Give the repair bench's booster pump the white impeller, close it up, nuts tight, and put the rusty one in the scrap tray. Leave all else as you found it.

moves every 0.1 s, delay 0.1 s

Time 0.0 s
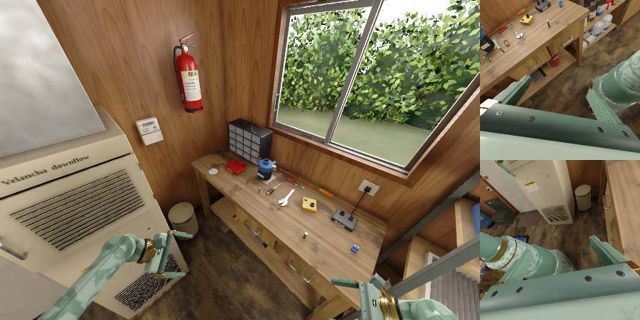C537 R572666287426560531549516586110e610600206 L451660319569569522494536407110e400610236 E502536

hold
B501500497
B502502488
B504504476
B506505464
B508506453
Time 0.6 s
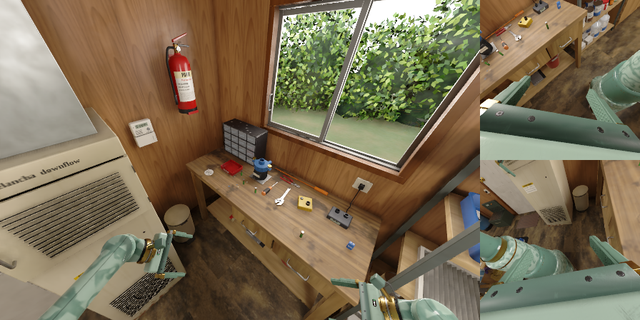C537 R572666288426560531549515586110e610600206 L451660319569569522494536407110e400610236 E502536

B510508443
B512509435
B513510428
B514510423
B515511420
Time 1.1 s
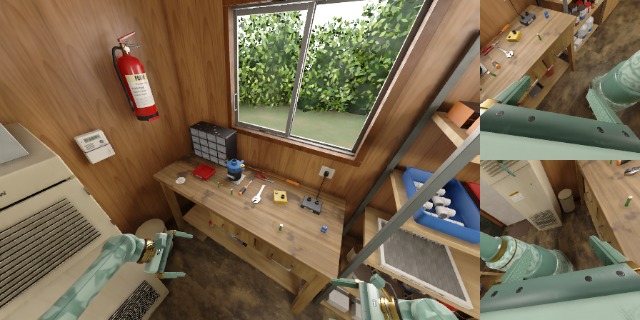C537 R572666288426560531549516586110e610600206 L451660319569568522494536407110e400610236 E502536

B515511419
B514511420
B514510423
B513510427
B512509433
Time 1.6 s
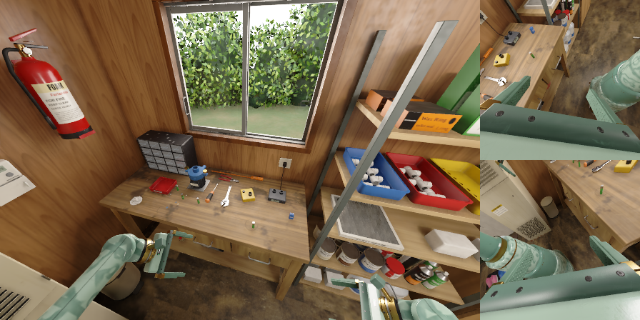C537 R572666287426560531549516586110e610600206 L451660319569569522494536407110e400610236 E502536

B511508442
B509507452
B507505463
B504503475
B502502486
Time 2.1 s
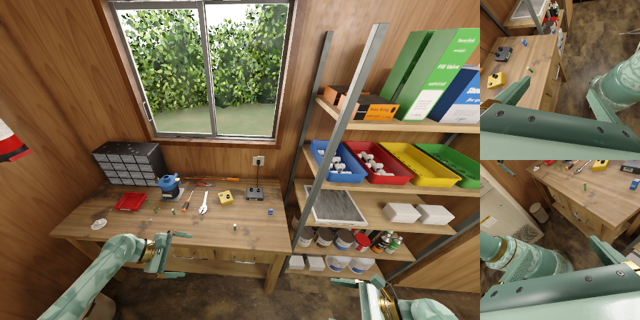C537 R572666287426560531549516586110e610600206 L451660319569569522494536407110e400610236 E502536

B502502496
B504505500
B508511501
B512518500
B517523500
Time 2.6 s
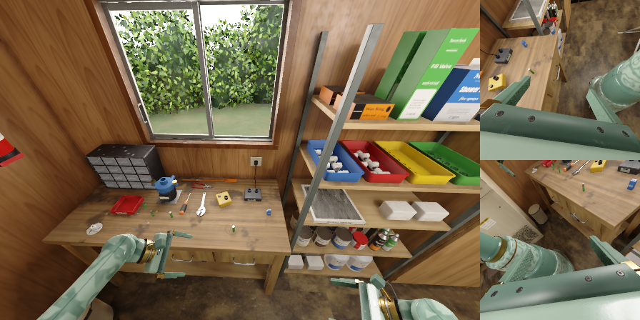C537 R572666288426560531549516586110e611600206 L451659319569569522494536407110e400611236 E502536

B520528500
B524532500
B527537499
B530541499
B532544500
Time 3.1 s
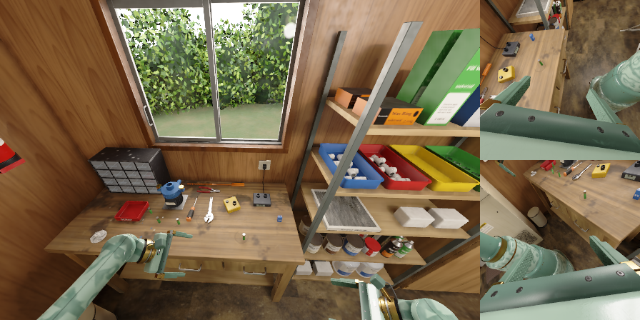C537 R572666288426560531549516586110e609600206 L451660319569569522494536407110e399610236 E502536

B534547500
B535548500
B536549500
B536550500
B536549500
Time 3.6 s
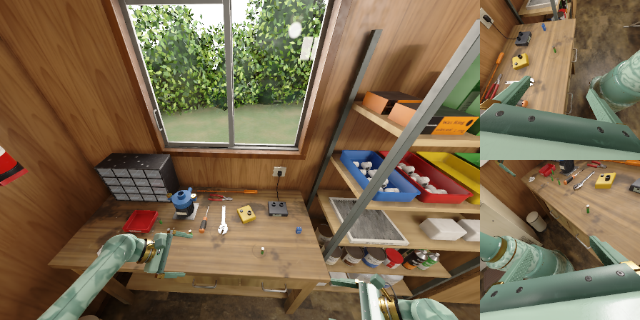C537 R572666287426560531549516586110e612600204 L451660319569569522494536407110e402610234 E502536

B536549500
B534547500
B532545499
B530542499
B528539500
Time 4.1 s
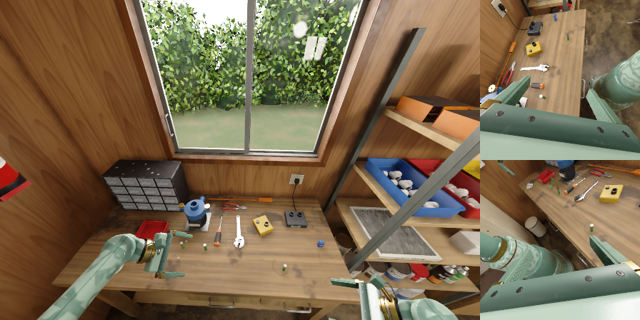C537 R572666287426560531549516586110e610600206 L451660319569568522494536407110e400610236 E502536

B525534500
B522529500
B518524500
B514519500
B509513500
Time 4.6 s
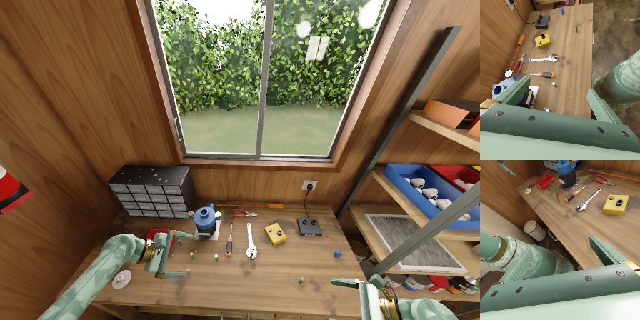C537 R573666287426560531549516586110e611600205 L451660319569568522494536407110e400610236 E502536

B505508500
hold
hold
hold
hold
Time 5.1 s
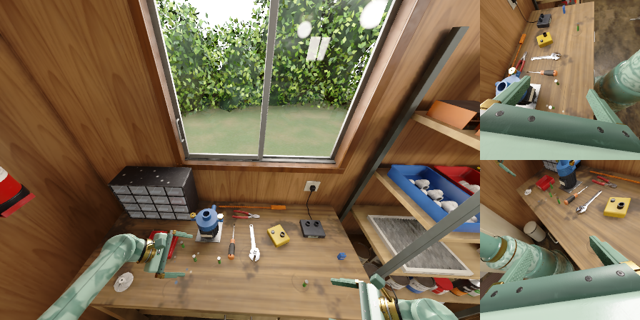C537 R572666288426560531549516586110e610600206 L451660319569569522494536407110e400610236 E502536

hold
hold
hold
hold
E501500
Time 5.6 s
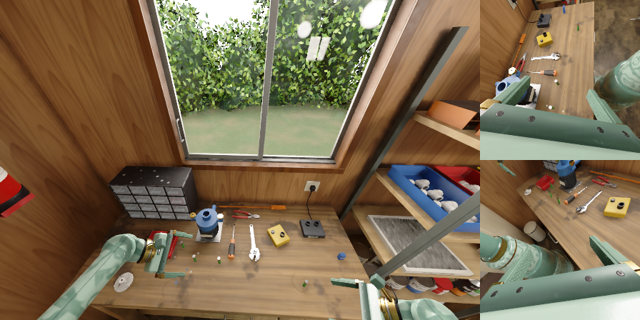C537 R572666287426560531549516586110e610600206 L451660319569569522494536407110e400610236 E502536

E515505
E538513
E558520
E559520
hold
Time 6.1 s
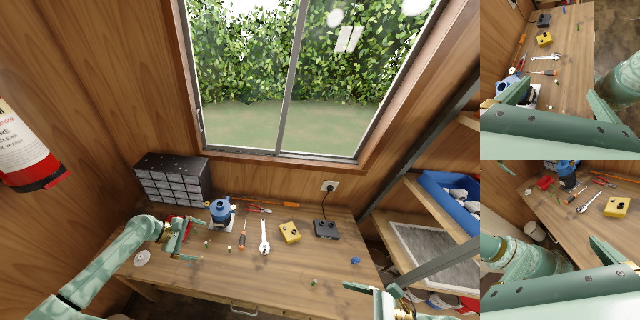C540 R582664274433560544564516575110e604599187 L468658327572569509477536409110e403609255 E513540

hold
hold
hold
hold
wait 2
R499497504507492493500 L504498503508511500500
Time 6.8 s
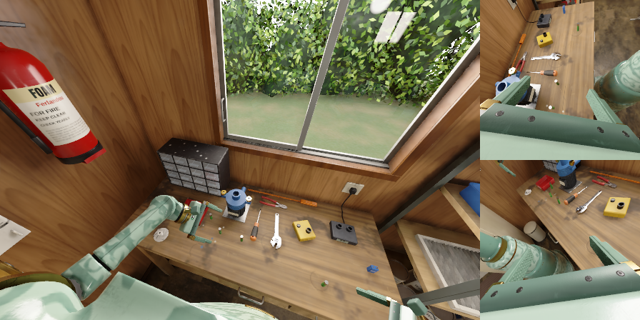C542 R585664268437560549569516571110e601598180 L475658329573569504471536411110e405609262 E517541

R497494508514483485500 L509497507518522500500
R496493513521474477500 L513497511526532500500
R495494516525468473500 L515499512531539500496
R495494517527466472500 L515500512533543500500e521502526
R496494516527465472500 L514500511534543499492
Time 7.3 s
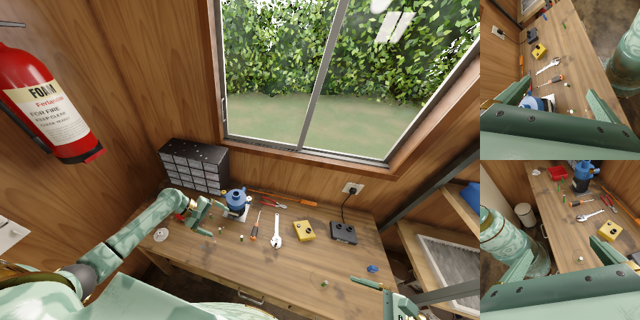C542 R583661274440566544533470589110e601601184 L481657334572569494436563456106e412609273 E517541

R496494515527464471500e495509511 L513500510534543498500
R496495515527464472496 L512500510533544497492
R496495515526464472500 L511501510532544497500
R496495515526464472500 L511501510532544496493
R496495515526464472500 L511502509532544496500
